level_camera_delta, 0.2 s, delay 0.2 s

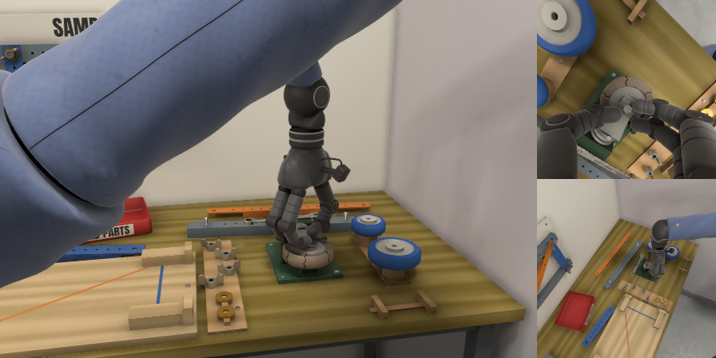R 62 367 787, 0 100 -1, -72 -1 -69, 14, tips 0 -18 158, 15 18 160, -15 17 160. Base. Camera 434, -1 30 95, 100 2 0

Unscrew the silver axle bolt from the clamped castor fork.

R505500501500588499501t500499500m500500500 B500500500
